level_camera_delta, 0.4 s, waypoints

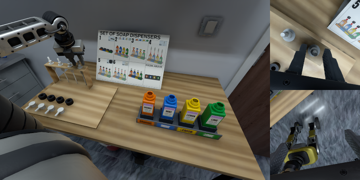R 331 26 5, 0 100 0, 80 0 -60, 110. L -290 299 540, -4 94 34, 99 0 11, 32. Base. Head 37 42. Camera 470, 0 67 74, 100 0 0

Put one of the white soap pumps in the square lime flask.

R500500500 L500511500 B500500500 E499499
